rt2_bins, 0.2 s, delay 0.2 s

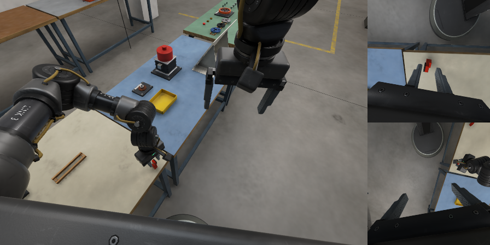R 379 -74 493, 0 0 -100, 0 100 0, 110. L 388 173 90, 0 0 -100, -81 59 0, 34. Camera 123 10 761, 59 7 -81, 12 -99 0

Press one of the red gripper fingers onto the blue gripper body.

0 128 128 128 128 128 128 0 128 128 127 128 128 128 177
